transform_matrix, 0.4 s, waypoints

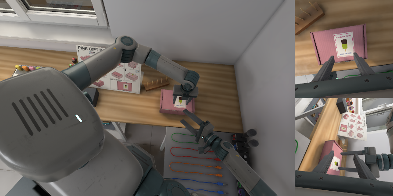R 471 -160 179, 29 90 -33, 39 21 90, 70. L 565 -93 124, 0 0 -100, 48 -88 0, 68. Base. Camera 107 -161 1056, 35 24 -90, 57 -82 0
right matrix: -0.874 0.387 0.295 0.471 0.394 0.208 0.895 -0.160 0.285 0.899 -0.334 0.179; gripper: 0.070
left matrix: 0.880 0.475 0.002 0.565 0.475 -0.880 0.002 -0.093 0.003 -0.001 -1.000 0.124; gripper: 0.068
base: 0.000 0.000 0.000

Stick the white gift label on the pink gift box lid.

right matrix: -0.874 0.387 0.295 0.471 0.395 0.209 0.895 -0.160 0.284 0.898 -0.336 0.179
left matrix: 0.880 0.475 -0.002 0.535 0.475 -0.880 0.003 -0.029 0.000 -0.004 -1.000 0.177; gripper: 0.070
